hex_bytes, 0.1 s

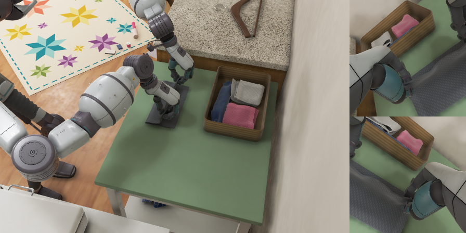R -46 1015 895, -15 99 4, 96 15 -24, 0, tips 22 48 152, 30 69 154, 6 66 153. L 10 1015 1083, -14 99 5, -92 -15 36, 0, tips 23 -48 152, 30 -69 154, 6 -65 153. Camera 1079, 0 76 65, 100 1 0

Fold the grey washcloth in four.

7FD84283E8247F67FFFFF8008008008008008008008008007F77BE8427DB81B802FFF800800800800800800800800800
